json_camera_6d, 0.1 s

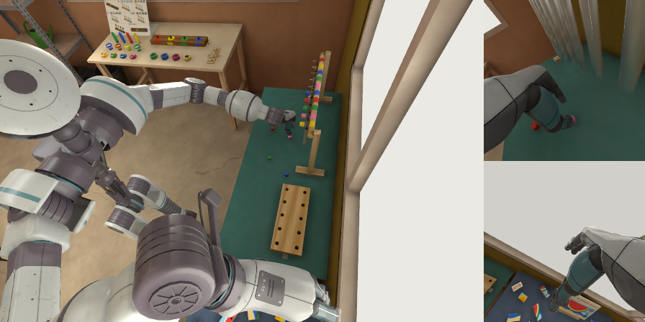R 71 231 450, 13 54 83, 96 15 -24, 119, tips 21 -14 152, 30 130 154, 6 130 155. L 284 -184 1486, 26 56 78, -39 80 -44, 20, tips 21 -30 153, 23 -86 155, 9 -54 93. Base. Camera 1253, -13 -54 -83
{"right": {"position": [0.071, 0.231, 0.450], "rotation": [0.255, -0.830, 0.496, 0.958, 0.148, -0.244], "gripper": 0.119, "thumb": [0.021, -0.014, 0.152], "index": [0.030, 0.130, 0.154], "middle": [0.006, 0.130, 0.155]}, "left": {"position": [0.284, -0.184, 1.486], "rotation": [0.881, 0.194, -0.432, -0.395, 0.804, -0.444], "gripper": 0.020, "thumb": [0.021, -0.030, 0.153], "index": [0.023, -0.086, 0.155], "middle": [0.009, -0.054, 0.093]}, "base": [0.000, 0.000, 0.000]}

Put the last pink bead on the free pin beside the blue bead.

{"right": {"position": [0.070, 0.231, 0.450], "rotation": [0.254, -0.831, 0.495, 0.958, 0.148, -0.244], "gripper": 0.119, "thumb": [0.021, -0.014, 0.152], "index": [0.030, 0.130, 0.154], "middle": [0.006, 0.130, 0.155]}, "left": {"position": [0.284, -0.164, 1.505], "rotation": [0.901, 0.272, -0.338, -0.408, 0.796, -0.446], "gripper": 0.020, "thumb": [0.021, -0.030, 0.153], "index": [0.022, -0.086, 0.155], "middle": [0.009, -0.054, 0.093]}, "base": [0.000, 0.000, 0.000]}
